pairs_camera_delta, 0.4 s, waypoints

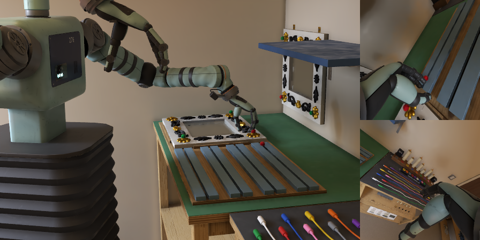R -77 -93 788, 3 97 25, 98 2 -21, 81, tips 13 -10 103, 18 89 104, 3 90 105. L 222 29 1558, 2 97 25, -97 -4 24, 21, tips 13 -22 104, 20 -56 105, 5 -56 105. Base. Camera 495, -3 -97 -24

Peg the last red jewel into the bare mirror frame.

R: position x=+1 y=+0 z=+0 | L: position x=+57 y=+22 z=-8 rotation rx=+0.2 ry=+0.4 rz=-0.4 grip=+1 thumb thumb_x=-1 thumb_y=-1 thumb_z=+0 index index_x=+0 index_y=+1 index_z=+0 middle middle_x=+0 middle_y=+1 middle_z=+0 | base forward=+0 left=+0 turn_left=+0.0
